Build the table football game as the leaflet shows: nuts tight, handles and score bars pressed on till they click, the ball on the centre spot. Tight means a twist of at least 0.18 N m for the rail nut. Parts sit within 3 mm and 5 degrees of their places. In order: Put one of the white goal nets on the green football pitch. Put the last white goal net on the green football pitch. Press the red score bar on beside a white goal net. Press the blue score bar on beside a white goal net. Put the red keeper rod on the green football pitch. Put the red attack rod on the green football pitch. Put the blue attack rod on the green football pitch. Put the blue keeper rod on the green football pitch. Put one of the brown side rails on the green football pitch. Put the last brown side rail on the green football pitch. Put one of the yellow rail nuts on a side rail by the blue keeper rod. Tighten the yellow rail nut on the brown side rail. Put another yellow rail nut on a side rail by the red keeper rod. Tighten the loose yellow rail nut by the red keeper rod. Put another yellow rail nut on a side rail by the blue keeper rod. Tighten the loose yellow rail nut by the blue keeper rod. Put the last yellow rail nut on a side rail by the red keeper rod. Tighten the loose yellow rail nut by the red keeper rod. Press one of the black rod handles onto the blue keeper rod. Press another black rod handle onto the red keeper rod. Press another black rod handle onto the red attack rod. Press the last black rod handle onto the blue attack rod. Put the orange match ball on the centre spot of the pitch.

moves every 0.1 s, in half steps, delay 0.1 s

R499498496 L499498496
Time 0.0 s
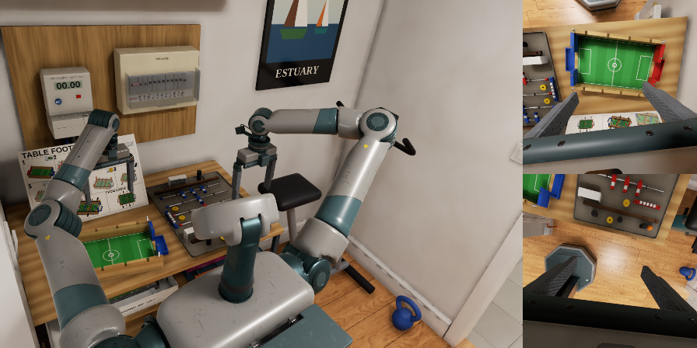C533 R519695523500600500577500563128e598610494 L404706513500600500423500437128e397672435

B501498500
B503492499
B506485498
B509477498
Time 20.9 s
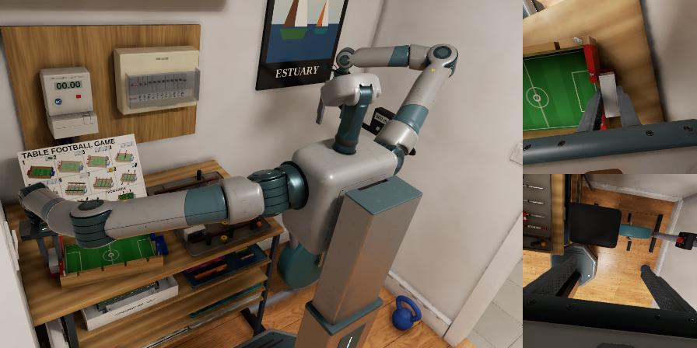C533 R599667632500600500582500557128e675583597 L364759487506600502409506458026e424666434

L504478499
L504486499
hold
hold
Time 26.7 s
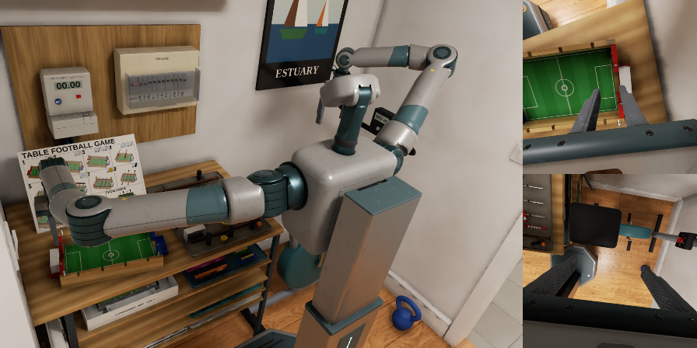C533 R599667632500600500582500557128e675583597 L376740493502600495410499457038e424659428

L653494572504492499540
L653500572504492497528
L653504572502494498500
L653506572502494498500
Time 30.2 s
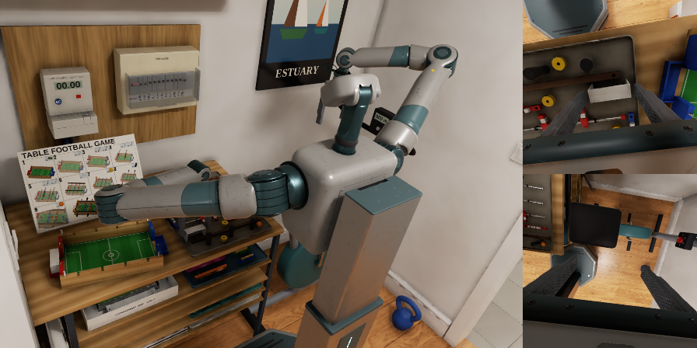C533 R599667632500600500582500557128e675583597 L472759541500600500417500444096e423680472

L502508498
L502502498
L502500498500500500460
L500498498500500500460
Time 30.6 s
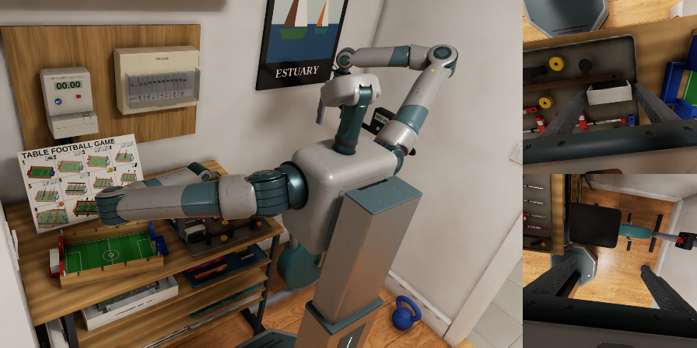C533 R599667632500600500582500557128e675583597 L472760541500600500418500443096e423682472

L500498498500500500460
L500498498500500500490
L502498498500500500490
L502498498500500500490
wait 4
L500482498
L498464498500504500500
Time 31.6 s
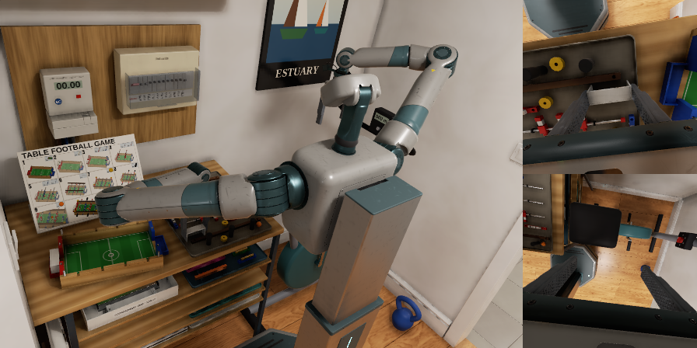C533 R599667632500600500582500557128e675583597 L472760541500600500418500443079e423682472

L491436493500518500500
L479418485500538500500
L464412475500564500500
L450420467500588500500
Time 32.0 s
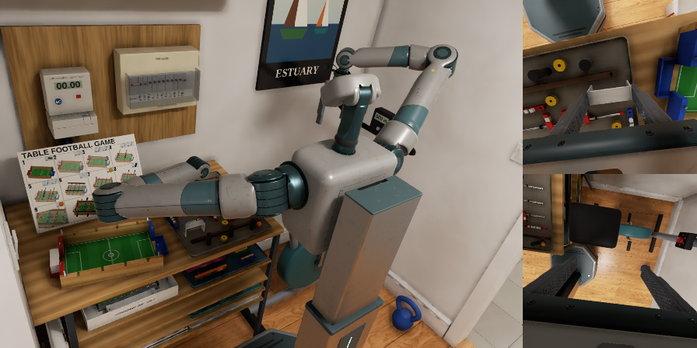C533 R599667632500600500582500557128e675583597 L471752540500600500413500450079e422677470

L441436460500604500500
L437454459500610500500e492450432
L437470459500614500500e496458436
L437482459500614500500e498462436
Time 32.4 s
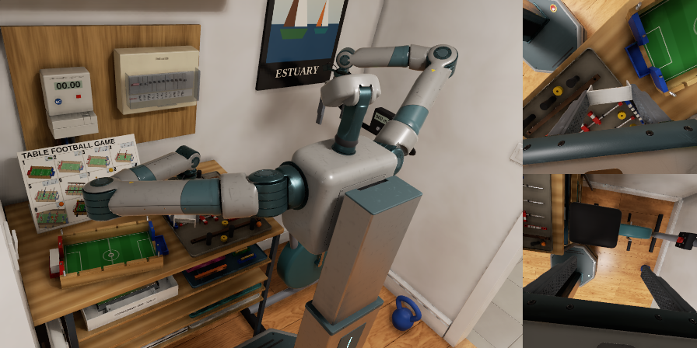C533 R599667632500600500582500557128e675583597 L462741534501600500400501501079e420668460

L437494459500614502500
L435504459500612502500
L441516460500606502500
L448526465500594502500
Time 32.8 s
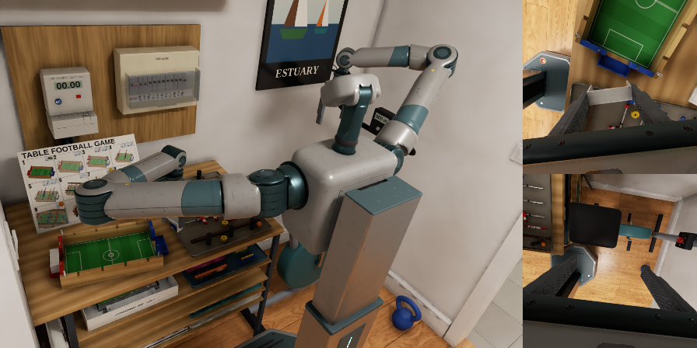C533 R599667632500600500582500557128e675583597 L451739528501600500421500561079e420662449

L464534473500568502500
L477534483500544502500
L489524492
L495512497500510500500
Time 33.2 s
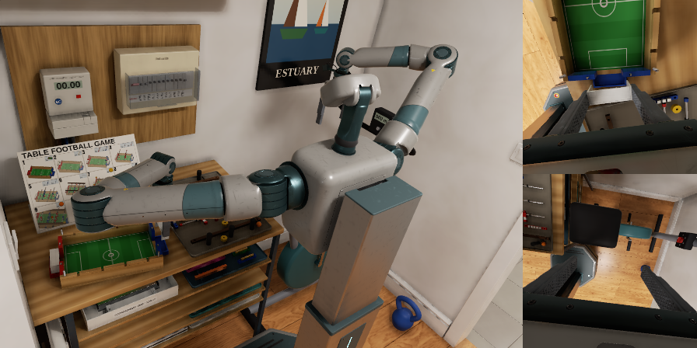C533 R599667632500600500582500557128e675583597 L444744523500600500454500589079e421663443

hold
hold
L502498498
hold
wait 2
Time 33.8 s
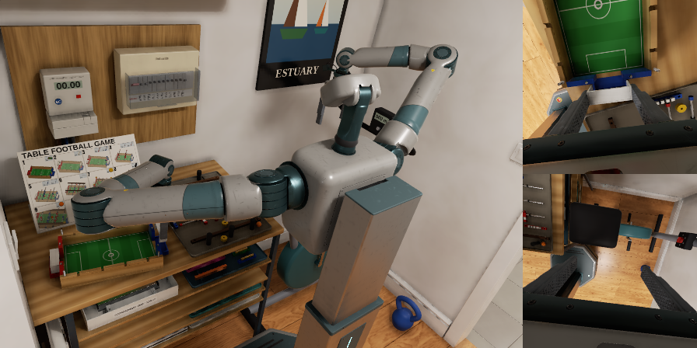C533 R599667632500600500582500557128e675583597 L443746523500600500458500591079e421663443

L504498499
hold
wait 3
L504508499500500502500
L506520501501500504500
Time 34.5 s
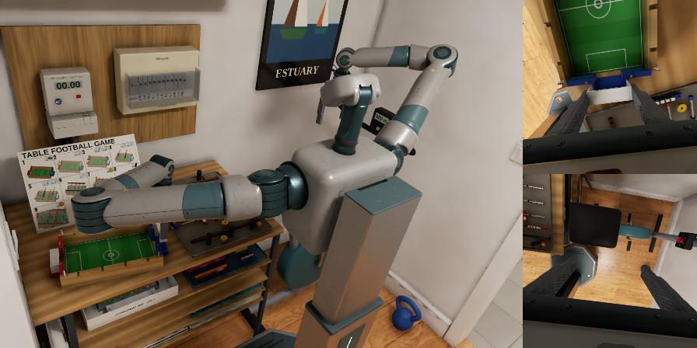C533 R599667632500600500582500557128e675583597 L444746523500600500458500591079e421663443

L504536499499500506500
L500544498499502506500
L497544496
L497538496
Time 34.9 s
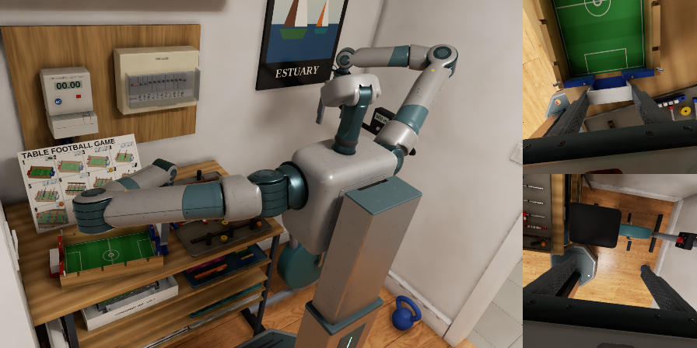C533 R599667632500600500582500557128e675583597 L444751523498600499459500591079e421665444

L500532498
L500526498502500498500
L500520498503498495500
L500514498503498493500
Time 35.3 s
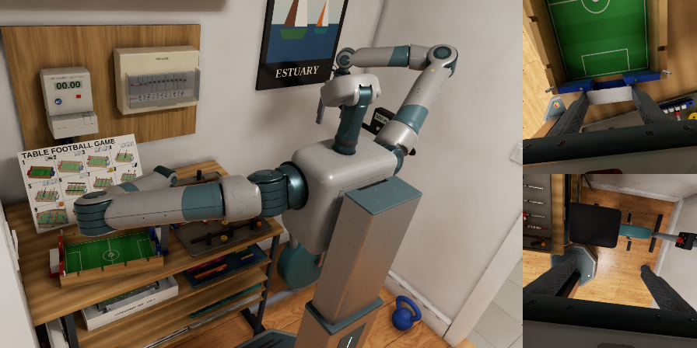C533 R599667632500600500582500557128e675583597 L444757523497600499459500591079e421668445

L502508498
hold
hold
hold
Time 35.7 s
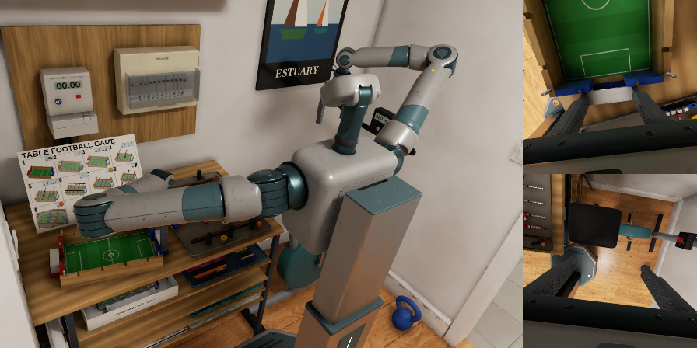C533 R599667632500600500582500557128e675583597 L444759523500600500458500591079e422668444

L502498500500500500514
L502498500500500500511
hold
hold
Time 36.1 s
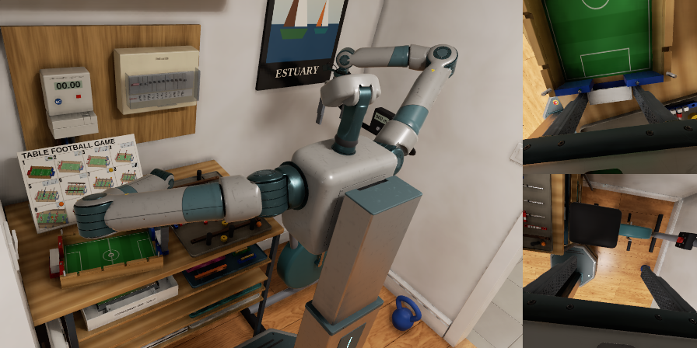C533 R599667632500600500582500557128e675583597 L444759523500600500458500591090e422668444

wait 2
L500488498
L502472498
L502444498
L502420498e497468490
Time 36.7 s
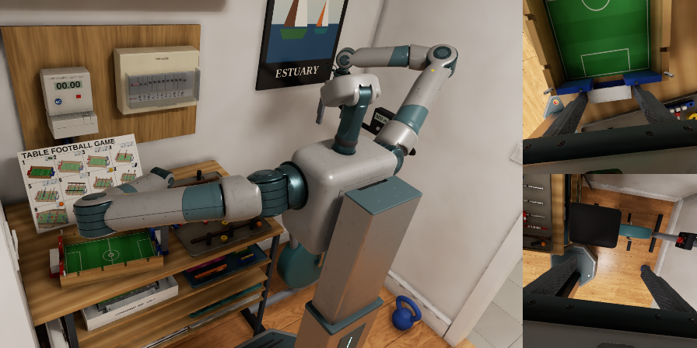C533 R599667632500600500582500557128e675583597 L444757523500600500458500591090e422668444

L502400498e496460488
L502396498e496460488
L502412498e497468496
L502436498e498478500
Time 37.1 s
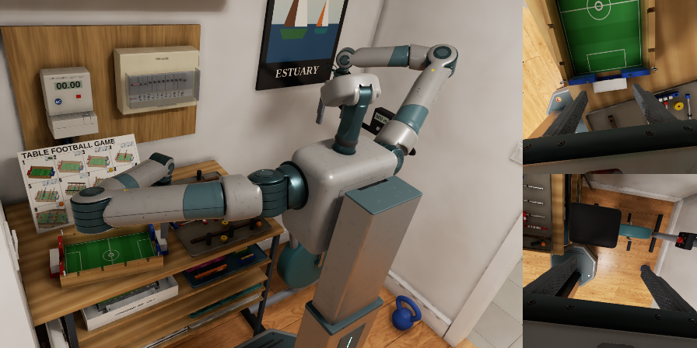C533 R599667632500600500582500557128e675583597 L444744523500600501458499591090e421662441

L500462498
hold
hold
hold
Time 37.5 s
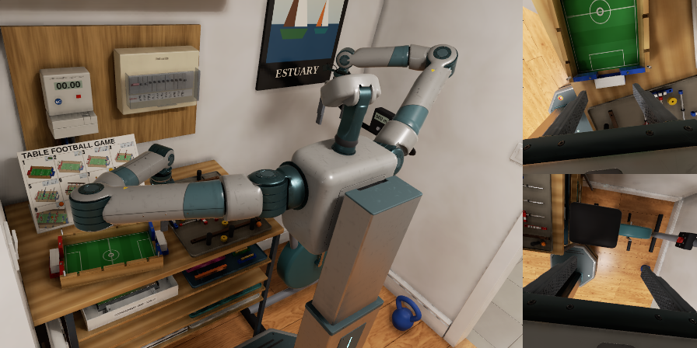C533 R599667632500600500582500557128e675583597 L443735523500600500458500591090e421659441

hold
R502496498 L502494500
R502486498e496486503 L502486500e500486502
R502470498e496470503 L502470500e500470502
R502452498e496454503 L502452498e500454502
R502438498e496444501 L502438498e500446500
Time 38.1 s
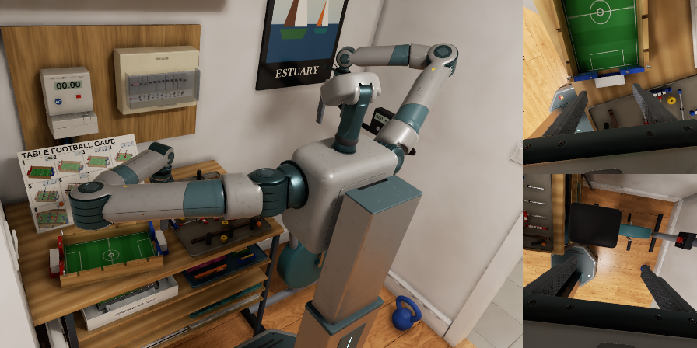C533 R599665632500600500582500557128e675581597 L443733523500600500458500591090e421657441

R502432498e496440501 L502432498e500442500
R502432498e496440501 L502432500e500440502
R502438500e496442503 L502438500e498442502
R502442500e494444503 L502442500e500444502
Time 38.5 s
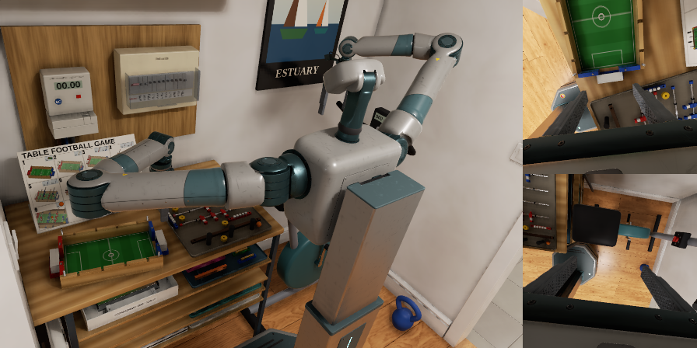C533 R599655632500600500582500557128e675572596 L444723523500600501458500591090e421648441

R502444500e496444503 L502442498e500446502
R502444498e496444503 L502442498e500444502
R504444497e496444503 L502444498e500444502
R504444497e496444503 L502446498e500444502
